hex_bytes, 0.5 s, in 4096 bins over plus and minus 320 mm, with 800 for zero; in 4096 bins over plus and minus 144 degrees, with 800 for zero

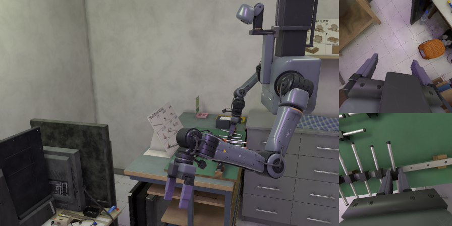R 429 684 1829, -18 98 6, 32 0 95, 19. L 10 527 779, -24 88 -41, -46 26 85, 94. Base. Camera 769, -1 28 96, 100 2 0

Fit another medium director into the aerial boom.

80F7FD8367FB7FB7FFFFF800800800800800800000800800800
